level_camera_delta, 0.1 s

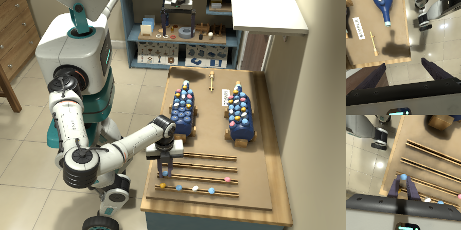R -30 937 652, 0 100 0, 100 0 9, 22. L 26 734 1360, 0 100 0, -99 0 11, 128. Base. Camera 988, 0 69 72, 100 0 0

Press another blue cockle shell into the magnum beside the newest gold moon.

R500493500500500500478 B500500500
